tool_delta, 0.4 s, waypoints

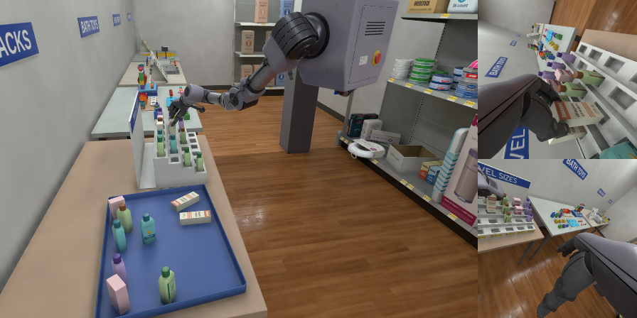R 219 273 1500, 0 100 0, -70 0 72, 96, tips 15 -12 123, 26 105 124, 5 106 125, -16 106 122, -40 102 103. L -315 501 1413, -56 82 -13, 22 0 -97, 36, tips 15 -20 125, 23 -71 126, 5 -71 125, -12 -43 56, -28 -40 51. Base. Camera 742, 1 44 90, 100 -3 0

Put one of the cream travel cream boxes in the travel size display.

R500500501 L500502505499502499486t501488498i499506499m500506498r500500500l500500500 B500500500
